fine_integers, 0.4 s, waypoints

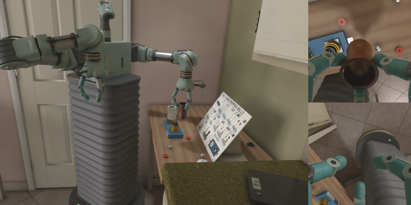R 299 -330 324, 0 0 -100, -95 31 0, 43, tips 0 -30 147, 26 14 146, -26 15 146. L 507 82 225, 0 0 -100, 81 -58 1, 45, tips 0 30 146, 27 -15 146, -26 -15 146. Base. Camera 975 -903 605, -52 79 -33, 82 56 4
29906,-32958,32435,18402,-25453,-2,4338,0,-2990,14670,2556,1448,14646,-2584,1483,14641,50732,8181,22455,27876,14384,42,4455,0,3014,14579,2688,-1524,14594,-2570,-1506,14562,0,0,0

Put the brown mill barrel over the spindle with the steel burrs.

29901,-32946,32448,18402,-25453,18,4348,0,-2950,14632,2639,1475,14614,-2644,1472,14611,44260,14048,26584,27919,14409,-24,2990,0,1478,14025,831,-442,13809,-640,-387,13733,-4,10,1
